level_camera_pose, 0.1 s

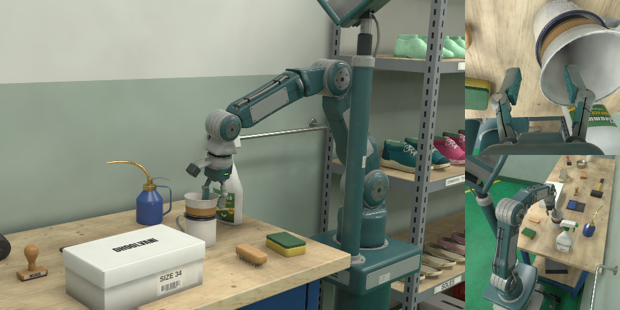R -35 428 1469, -10 99 8, -79 -13 60, 42. Base. Camera 551, 1 20 98, 100 -3 0
R491607617490599508421487560042 B500500500

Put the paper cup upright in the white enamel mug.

hold
